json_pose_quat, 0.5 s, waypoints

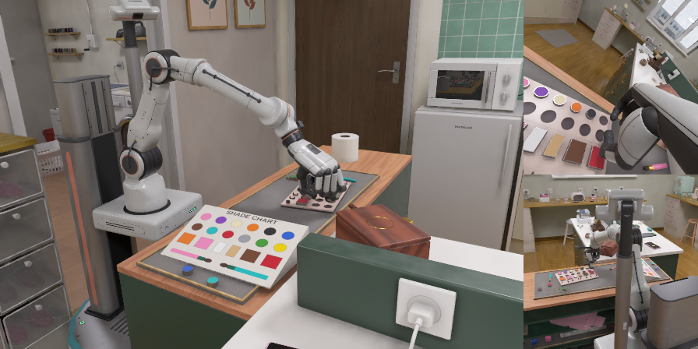R 727 16 37, 0 0 -100, 99 -13 0, 13, tips 24 42 155, 25 89 156, 9 62 101, -14 56 91, -30 56 82. Base. Camera 1099 -1121 535, -42 85 -33, 90 43 -4
{"arm": {"position": [0.727, 0.016, 0.037], "rotation": [0.001, -0.752, -0.659, -0.002], "gripper": 0.013, "thumb": [0.024, 0.042, 0.155], "index": [0.025, 0.089, 0.156], "middle": [0.009, 0.062, 0.101], "ring": [-0.014, 0.056, 0.091], "little": [-0.030, 0.056, 0.082]}, "base": [0.000, 0.000, 0.000]}

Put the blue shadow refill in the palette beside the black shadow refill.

{"arm": {"position": [0.660, -0.157, 0.089], "rotation": [0.001, -0.752, -0.659, -0.001], "gripper": 0.016, "thumb": [0.024, 0.040, 0.155], "index": [0.025, 0.092, 0.157], "middle": [0.009, 0.062, 0.105], "ring": [-0.014, 0.057, 0.093], "little": [-0.030, 0.055, 0.084]}}
